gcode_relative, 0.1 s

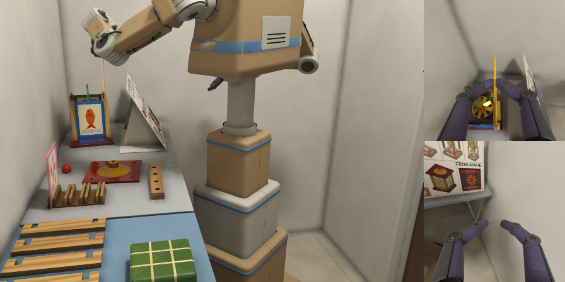R 375 -321 994, 77 6 -64, 32 -90 31, 21, tips 0 -19 146, 0 19 147. L 637 106 1155, 70 -43 -56, -54 -84 -3, 0, tips 0 8 145, 0 -6 146. Base. Camera -716 1144 1341, 56 -76 -32, -80 -60 2

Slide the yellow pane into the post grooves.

T1 G91 G1 X0.0 Y0.0 Z0.0 A0.0 B0.0 C0.0 S20.9
T2 G91 G1 X0.0 Y-0.1 Z-3.1
